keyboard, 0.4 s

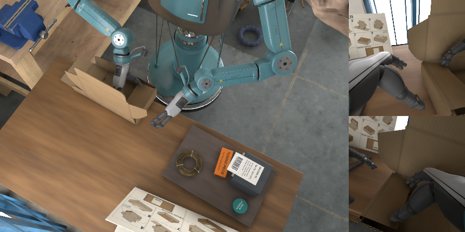R -127 1167 576, 37 90 -23, -56 2 -83, 88, tips 15 -5 125, 21 98 125, 4 98 126. L -20 1174 507, -62 78 12, 32 11 94, 96, tips 15 12 123, 21 -105 124, 4 -106 125. Base. Camera 1252, 3 92 38, 100 -3 0

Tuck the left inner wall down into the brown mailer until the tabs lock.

L> a15 f29 w13 i7 e7 l1
